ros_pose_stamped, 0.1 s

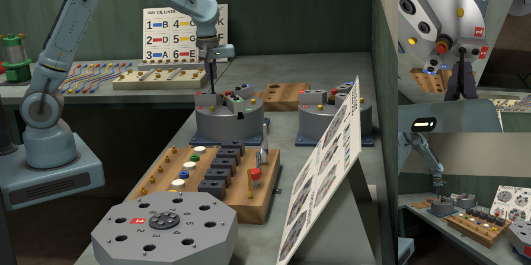R 550 -115 183, 1 1 -100, -93 37 0, 7. Base. Camera -163 -1643 622, 37 86 -35, 90 -42 -9
pose: {position: {x: 0.5501, y: -0.1148, z: 0.1829}, orientation: {x: -0.563, y: 0.826, z: 0.001, w: 0.004}}
gripper: {position: 0.0074}
base: {forward: 0.0000, left: 0.0000, turn_left: 0.000}

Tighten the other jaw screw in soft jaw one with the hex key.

pose: {position: {x: 0.5532, y: -0.1152, z: 0.1829}, orientation: {x: -0.354, y: 0.935, z: -0.002, w: 0.004}}
gripper: {position: 0.0000}
base: {forward: -0.0001, left: -0.0001, turn_left: 0.000}
